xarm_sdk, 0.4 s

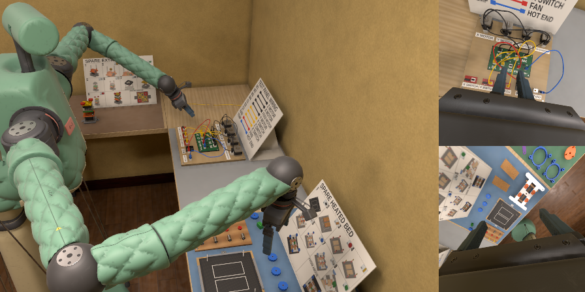R 727 -601 432, 0 1 -100, -65 -76 -1, 110. L 644 499 195, 58 0 -82, -1 -100 0, 22. Base. Camera 419 -1329 1246, 17 81 -56, 98 -19 2
right.set_servo_cartesian([727.4, -601.1, 432.1, -179.7, 0.2, -40.3])
right.set_gripper_position(850)
left.set_servo_cartesian([644.0, 499.3, 194.5, -179.7, -35.4, -1.0])
left.set_gripper_position(168)
base.move(0.0, 0.0, 0.0)

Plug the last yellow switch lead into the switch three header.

right.set_servo_cartesian([730.5, -592.5, 434.5, -180.1, 0.0, -40.2])
left.set_servo_cartesian([646.4, 506.1, 189.3, -180.2, -35.2, -0.7])
base.move(20.9, 81.4, -0.1)
